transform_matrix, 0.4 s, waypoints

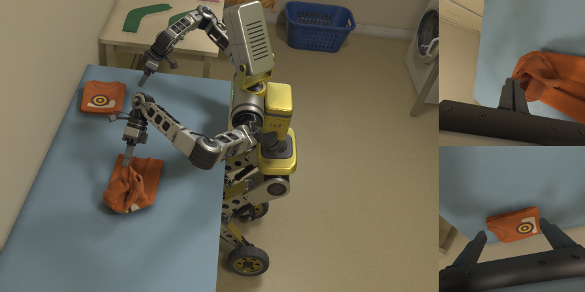R 492 -121 164, 43 1 -90, -1 100 0, 99. L 450 414 202, 16 67 -73, -2 -73 -68, 2. Base. Camera 179 1479 1368, -2 -72 -70, -99 -7 10
right matrix: -0.904 -0.012 0.428 0.492 -0.010 1.000 0.008 -0.121 -0.428 0.003 -0.904 0.164; gripper: 0.099
left matrix: 0.987 -0.024 0.161 0.450 -0.126 -0.734 0.668 0.414 0.102 -0.679 -0.727 0.202; gripper: 0.002
base: 0.000 0.000 0.000

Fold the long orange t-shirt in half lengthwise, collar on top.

left matrix: 0.987 -0.023 0.157 0.449 -0.127 -0.707 0.696 0.380 0.095 -0.707 -0.701 0.190; gripper: 0.003
